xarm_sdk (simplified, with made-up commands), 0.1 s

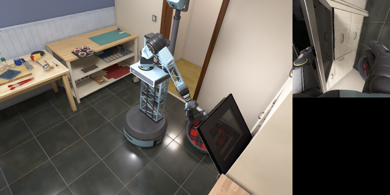R 123 728 983, -2 74 -67, 2 -67 -74, 152, tips 0 -90 175, 30 86 178, 0 86 178, -30 85 178. Base. Camera 1188 1099 2085, -55 -51 -66, -72 69 5
arm.set_servo_cartesian([123.2, 728.5, 982.8, -131.9, 0.0, 1.5])
arm.set_gripper_position(850)
arm.move_thumb(0.0, -90.4, 175.1)
arm.move_index(30.3, 85.7, 178.0)
arm.move_middle(0.0, 85.6, 178.3)
arm.move_ring(-30.3, 85.3, 178.0)
base.move(0.0, 0.0, 0.0)

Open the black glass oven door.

arm.set_servo_cartesian([124.3, 702.0, 934.7, -127.3, 0.1, 1.5])
arm.set_gripper_position(830)
arm.move_thumb(0.0, -86.4, 176.8)
arm.move_middle(0.0, 85.1, 178.3)
arm.move_ring(-30.3, 85.1, 178.5)
